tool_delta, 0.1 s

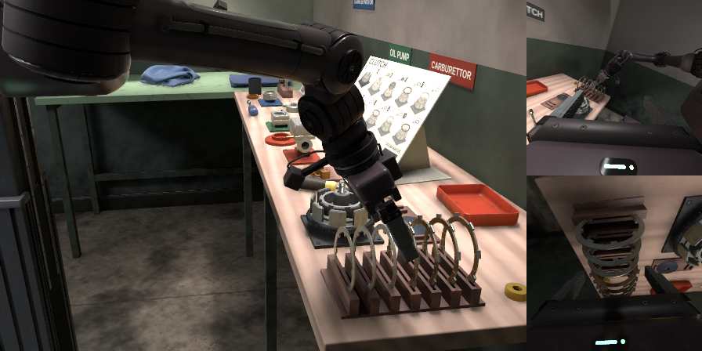R 181 320 606, 46 88 6, -12 0 99, 110. L -70 117 991, 39 7 -92, -88 -25 -39, 110. Base. Camera 388, 0 36 93, 100 1 0

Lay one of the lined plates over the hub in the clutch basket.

R508501522500500500500 L500500500500500500500 B500500500
